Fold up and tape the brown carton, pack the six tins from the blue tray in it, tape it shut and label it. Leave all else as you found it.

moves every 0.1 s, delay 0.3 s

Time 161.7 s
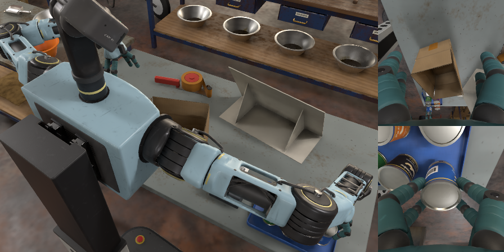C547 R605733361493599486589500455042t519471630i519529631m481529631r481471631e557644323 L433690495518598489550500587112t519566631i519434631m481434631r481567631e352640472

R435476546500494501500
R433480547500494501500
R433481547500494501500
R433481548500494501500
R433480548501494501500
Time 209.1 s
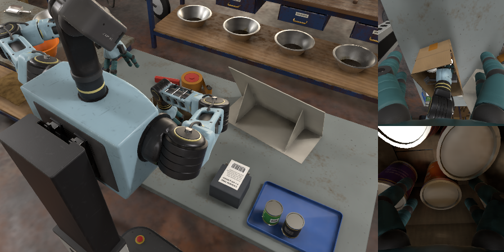C547 R475746480504599515403500525081t519451631i519548631m481548631r481452631e516666414 L432690496518598489550500587112t519566631i519434631m481434631r481567631e352640472

R513435480e535469495
R515428478e535465493
R512425481e527466494
R517435479499503500500e526471490
R528452468498509500500e533478480
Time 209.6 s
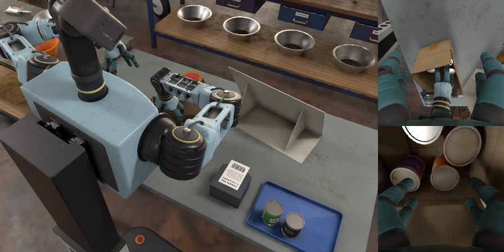C547 R477729477504599516403500525081t518452631i519548631m481548631r481452631e526658413 L432690496518598489550500587112t519566631i519434631m481434631r481567631e352640472

R542472455497516501500
R552487446497522501500
R557496442497526502500
R557502441497528501500
R556505441497528501500
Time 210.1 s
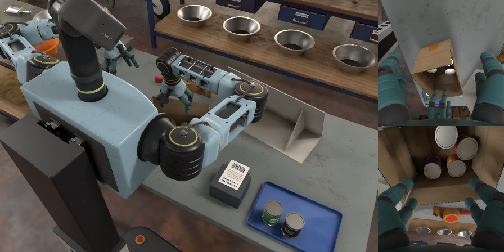C547 R487704465505599515406499533081t518452631i519548631m481548631r481452631e541647405 L432690496518598489550500587112t519566631i519434631m481434631r481567631e352640472

R555509442497528500500e529500434
R555513442497528500500e524498429
R555518442497528500500e517498427
R555522443498528500500e509498428
R554525443498528500500
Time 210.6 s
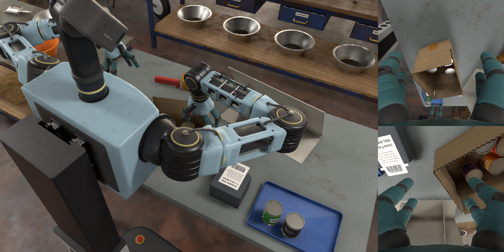C547 R511704441507599511425498567081t518452631i519548631m481548631r481452631e559647379 L432690495518598489550500587112t519566631i519434631m481434631r481567631e352640472

R553527444498528499500
R553527444498528499500
R552527444499528498500
R553526444499527498500
R551526445500527498500
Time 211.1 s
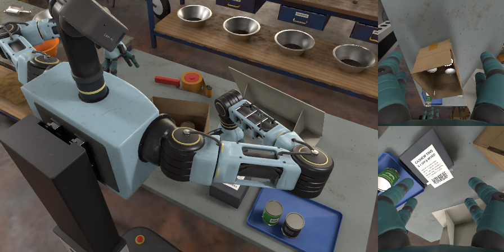C547 R535713417510599505459500591081t518452631i519548631m481548631r481452631e563646347 L432690495518598489550500587112t519566631i519434631m481434631r481567631e352640472

R550527447500527498500
R545528452500527497500
R540529459500527496500
R528525470500522497500
R515515483500514498500
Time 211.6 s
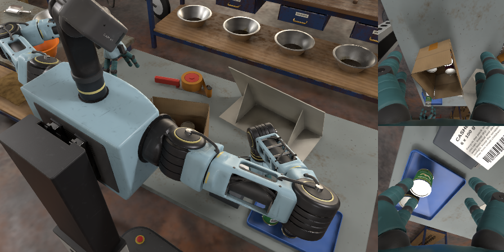C547 R558725394512599500499501600081t518452631i519548631m481548631r481452631e557642324 L432690495518598489550500587112t519566631i519434631m481434631r481567631e352640472

hold
hold
R499499500
hold
hold
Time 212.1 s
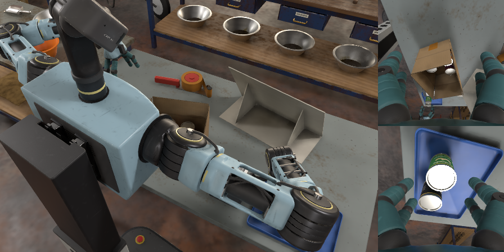C547 R570734382515599496527500596081t518452631i519548631m481548631r481452631e555640319 L433690495518598489550500587112t519566631i519434631m481434631r481567631e352640472

hold
R499500501
hold
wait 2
R500511499t500505500i500495500m500494500r500505500
R501523500
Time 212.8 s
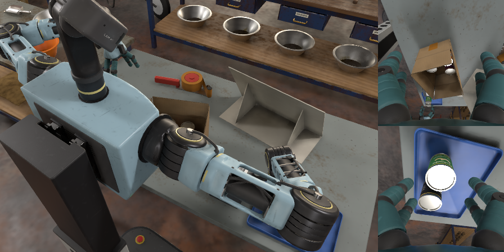C547 R570734383515599495527500596081t518452631i519548631m481548631r481452631e555641320 L433690495518598489550500587112t519566631i519434631m481434631r481567631e352640472

R501530500t500505500i500495500r500505500
R500529500t500505500i500495500m500495500r500505500
R499521499t500505500i500495500m500495500r500505500
R499514499t500505500i500495500m500495500r500505500
Rt500505500i500495500m500495500r500505500
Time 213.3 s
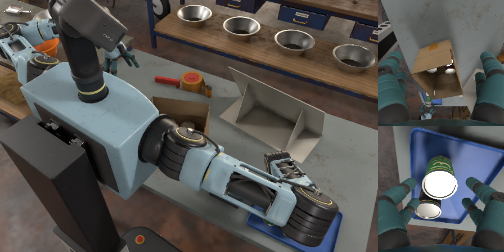C547 R570742383515599495527501596071t518457631i519544631m481543631r481456631e556643323 L433690495518598489550500587112t519566631i519434631m481434631r481567631e352640472

Rt500505500i500495500m500495500r500505500
Rt500505500i500495500m500495500r500505500
Rt500505500i500495500m500495500r500505500
Rt501500500i500495500m500495500r500505500
Ri500495500m500495500r500505500
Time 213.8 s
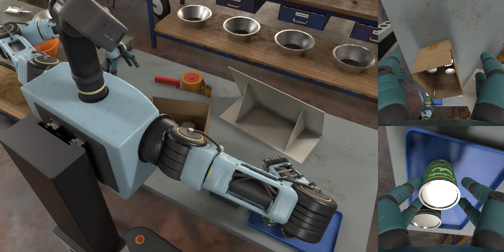C547 R570747383515599495527500596057t518465631i519537631m481536631r481463631e557645325 L432690495518598489550500587112t519566631i519434631m481434631r481567631e352640472

Rt500498500i500495500m500495500r500505500
R499500499i500495500m500495500r500505500
Rt500506500i500493499m500493499r500508499
Rt500516497i500479494m500479494r500522494
Rt500524493i500466487m500466487r500535487
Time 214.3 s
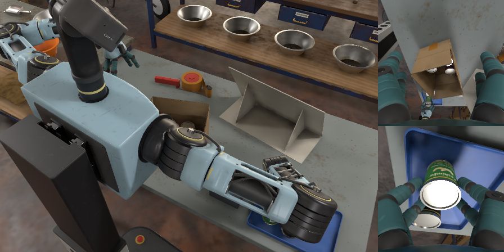C547 R570747383515599495527500596050t519465631i519532631m481530631r481468631e557645325 L433690495518598489550500587112t519566631i519434631m481434631r481567631e352640472

Rt500525492i500462484m500464484r500537484
Rt500523493r500536485
R499498500
R499493500
R500485500
R500469499
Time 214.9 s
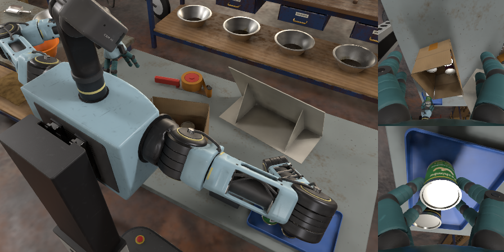C547 R570747383515599496527500596044t519469630i519530631m481527631r481472631e557645325 L433690495518598489550500587112t519566631i519434631m481434631r481567631e352640472

R499454499
R497440502
R492434507
R482438521
R472446535499501500500
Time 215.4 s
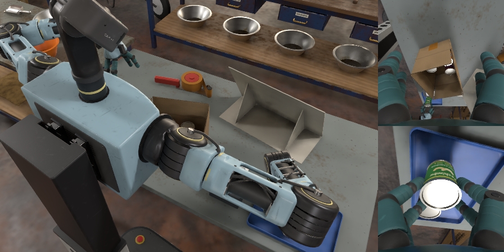C547 R570738383515599496527500596044t520469630i519530631m481527630r481472631e556642321 L433690495518598489550500587112t519566631i519434631m481434631r481567631e352640472

R463457548
R458463555e525512549
R456466558500501500500e525508559
R455467557e521505568
R455468556
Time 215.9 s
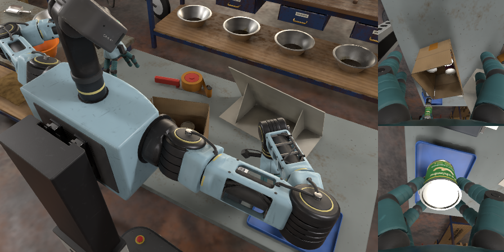C547 R562713393515599495528500596044t520469630i519530631m481527630r481472631e556640322 L432690495518598489550500587112t519566631i519434631m481434631r481567631e352640472

R455470556
R455474555
R455479554501501501500
R455486553e489500571
R456492551501501500500e483499568
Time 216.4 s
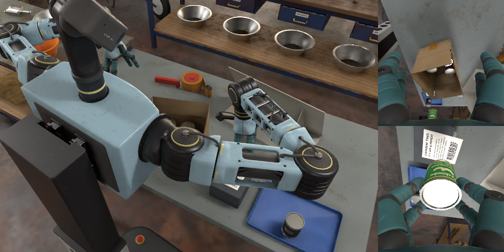C547 R543700418516599494529501596044t520469630i519530631m481527630r481472631e564643350 L433690495518598489550500587112t519566631i519434631m481434631r481567631e352640472

R456497549e478499564
R457502547
R458504546i501462484m501466485r501534486
R459506546i501462484m501466485r501534486
R459506545502501501500t498523493i501462484m501466485r501534486
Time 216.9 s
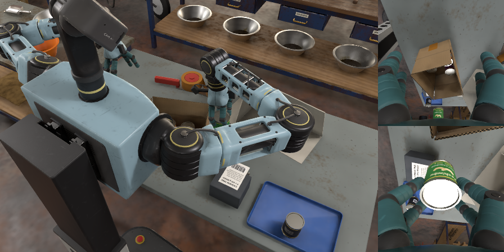C547 R523694441515599494530501595044t520469630i519530631m481527630r481472631e559643381 L432690495518598489550500587112t519566631i519434631m481434631r481567631e352640472

R461506542i501462484m501466485r501534486
R473504529i501463484m501466485r501534486
R486502514t499523493i501462484m501466485r501534486
R497501503i501462484m501466485r501534486
R501500499501500500500i501462484m501466485r501534486
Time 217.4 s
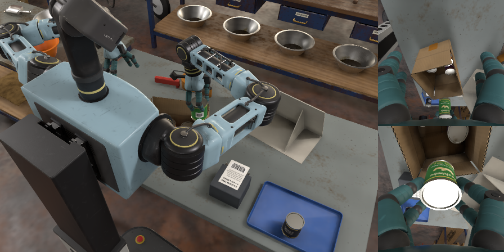C547 R505696461515599493531502595044t519469630i519530631m481527630r481472631e543644404 L432690496518598489550500587112t519566631i519434631m481434631r481567631e352640472

R502500498i501462484m501466485r501534486
Ri501462484m501466485r502534486
Ri502462484m502466485r502534486
Ri502462484m502466485r502534486
R501499498i502462484m502466485r502534486
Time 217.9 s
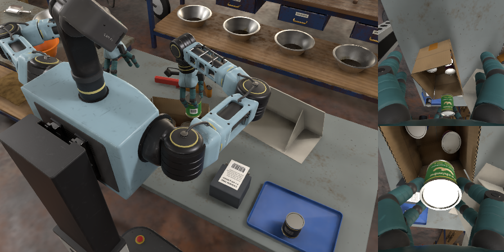C547 R501697465515599494531501595044t519469630i519530631m481527630r481472631e540645407 L433690495518598489550500587112t519566631i519434631m481434631r481567631e352640472

Ri502462484m502466485r502534486
R501499497i502462484m502466485r502534486
Ri502462484m502466485r502534486
Ri502462484m502466485r502534486
Ri502462484m502466485r502534486
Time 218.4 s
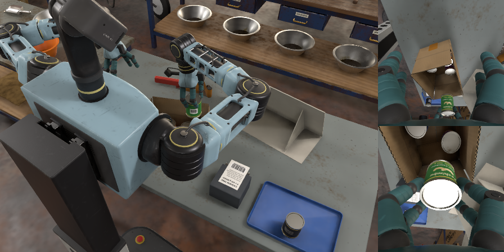C547 R501697465515599495531500595044t519469630i519530631m481527630r481472631e540645407 L432690495518598489550500587112t519566631i519434631m481434631r481567631e352640472

Ri502462484m502466485r502534486
R502510499i502462484m502466485r502534486
R504529499i502462484m502466485r502534486e500510498
R507546498i502462484m502466485r502534486e500518496
R511554498i502463484m502466485r502534486e500521495
R512555497i502463484m502466485r502534486e499523495
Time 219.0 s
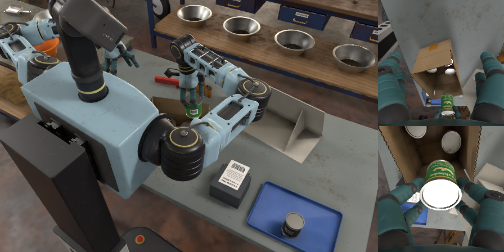C547 R502699465515599495531501595044t519469630i519530631m481527630r481472631e540645407 L432690495518598489550500587112t519566631i519434631m481434631r481567631e352640472

R509556497i502462484m502466485r502534486e496524496
R505556497i502462484m502466485r502534486e493524498
R502556498i502463484m502466485r502534486
R501552499i502463484m502466485r502534486
R500544499i502463484m502466485r502534486
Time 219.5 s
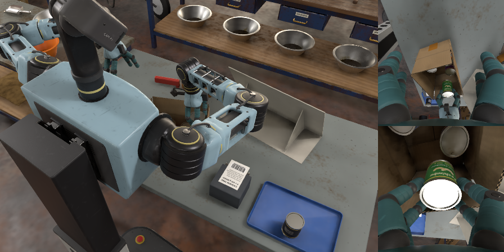C547 R506722465515599494532501595044t519469630i519530631m481527630r481472631e540654405 L432690496518598489550500587112t519566631i519434631m481434631r481567631e352640472

R500535498i502463484m502466485r502534486
R500527498i502462484m502466485r502534486
R500518498i502462484m502466485r502534486
R500509499i502463484m502466485r502534486
Ri502463484m502466485r502534486
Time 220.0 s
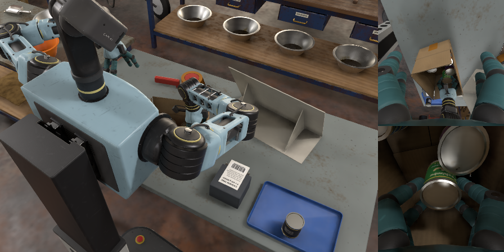C547 R506743464515599494531501595044t519469630i519530631m481527630r481472631e535663405 L432690496518598489550500587112t519566631i519434631m481434631r481567631e352640472

Ri502463484m502466485r502534486
Ri502463484m502466485r502534486
Ri502463484m502466485r502534486
Rt499512498i501480495m501482495r501518495
Rt500501500i500501500m500501500r500501500
Rt500498500i500502500m500502500r500498500
Rt500496500i500504500m500504500r500496500
Rt500490500i500509500m500512500r500488500
Rt499481500i500518500m500522500r500479500
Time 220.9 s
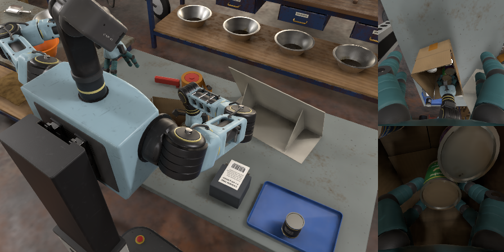C547 R506746464515599495531500595046t519469631i519531631m481528631r481471631e533666404 L432690495518598489550500587112t519566631i519434631m481434631r481567631e352640472

Rt499486500i500515500m500517500r500483500
Rt500493500i500509500m500510500r500491500
hold
Rt500501500
R501496499m500503500
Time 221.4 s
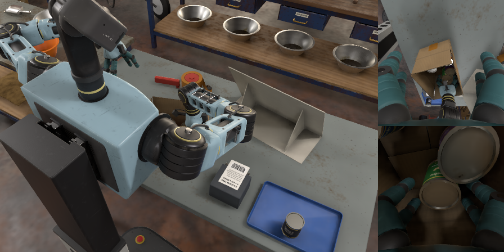C547 R506746465515599495531501595078t519452631i519546631m481545631r481454631e533666405 L432690496518598489550500587112t519566631i519434631m481434631r481567631e352640472

R501489499
R498476499
R494460499e508481503
R492456504
R494464512m500500499
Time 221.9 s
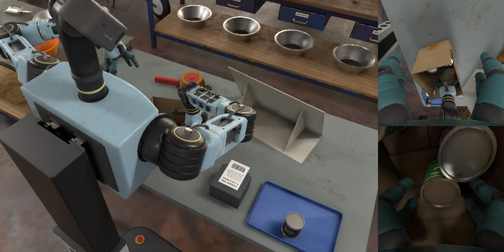C547 R506744465515599495531500595081t519451631i519548631m481548631r481452631e534665404 L432690496518598489550500587112t519566631i519434631m481434631r481567631e352640472

R497478515m500499500
R499489511
R499496497
R497499480
R494500466
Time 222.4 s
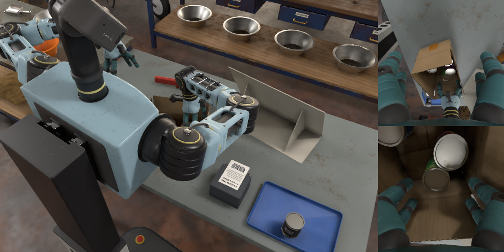C547 R503730468515599495531500595080t519451631i519548631m481549631r481452631e534659407 L432690495518598489550500587112t519566631i519434631m481434631r481567631e352640472

R493500458
R493499464
R496498477
R499489495
R502473510e499485508
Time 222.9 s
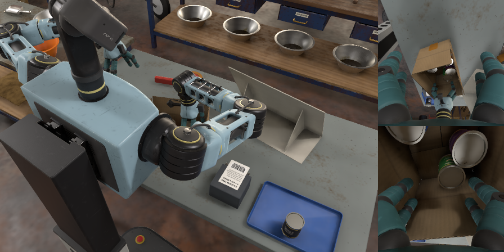C547 R502730459515599495531500595081t519451631i519548631m481548631r481452631e539659403 L432690495518598489550500587112t519566631i519434631m481434631r481567631e352640472

R504455518
R504443518
R498443509
R488451496
R496466478500503500500
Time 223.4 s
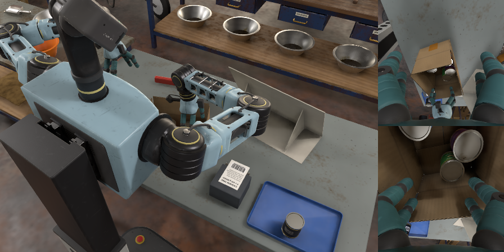C547 R502720459515599495531500595081t519451631i519548631m481548631r481452631e541656403 L432690496518598489550500587112t519566631i519434631m481434631r481567631e352640472

R519481460500510501500
R544493446501518501500e543496448
R558500438501524502500
R562504435500526502500
R561508435500527501500
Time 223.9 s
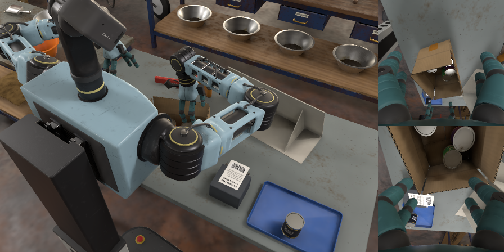C547 R503703454514599495537500593081t519451631i519548631m481548631r481452631e545648401 L432690496518598489550500587112t519566631i519434631m481434631r481567631e352640472

R559512437499527501500
R559517438499528501500
R559521438499528501500
R559525438499528500500
R558527439499527500500
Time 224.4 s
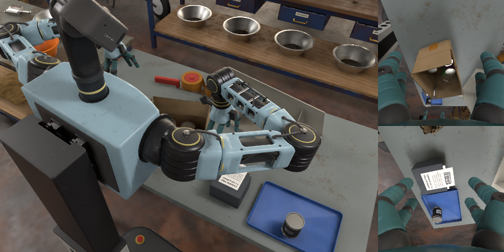C547 R529706427509599492569499572081t519451631i519548631m481548631r481452631e562648369 L432690495518598489550500587112t519566631i519434631m481434631r481567631e352640472

R557527439498527500500
R557527440498527500500
R557526440498527499500
R556526442498527499500
R555526443498526499500
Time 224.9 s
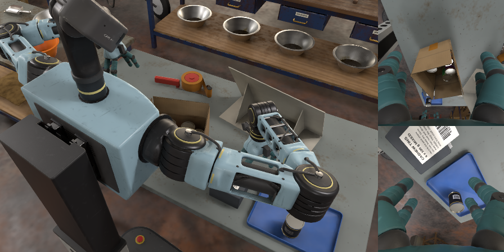C547 R555717402503599489592501538081t519451631i519548631m481548631r481452631e561645336 L433690495518598489550500587112t519566631i519434631m481434631r481567631e352640472

R550528447498526499500
R544531454498526498500
R531527466498522498500
R517516482
hold
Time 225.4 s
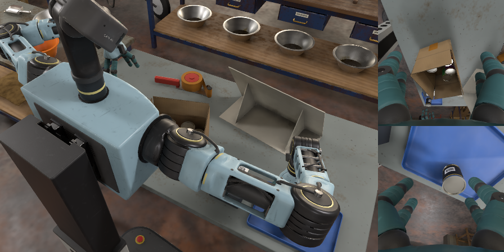C547 R579729378498599485600502499081t519451631i519548631m481548631r481452631e556641322 L433690495518598489550500587112t519566631i519434631m481434631r481567631e352640472

R500501499500501499500
hold
hold
R500511501t500506500i500496500m500495500r500505500
R500523501
